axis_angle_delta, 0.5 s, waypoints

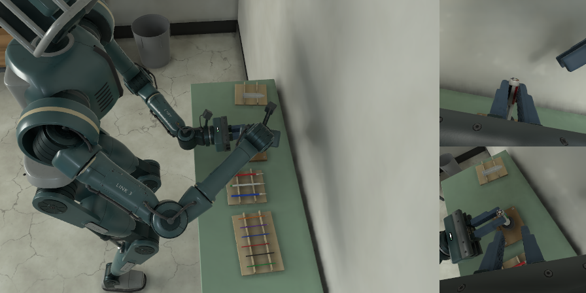R 553 -59 162, 16 64 -75, 97 -25 -1, 27. L 538 13 101, 100 0 9, 0 -100 0, 15. Base. Camera 374 -865 1154, 4 61 -79, 100 -8 0

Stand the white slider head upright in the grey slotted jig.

right position: 0.0 0.0 0.0
left position: 0.0 0.0 -1.4; gripper: 0.0
base: 0.0 0.0 0.0
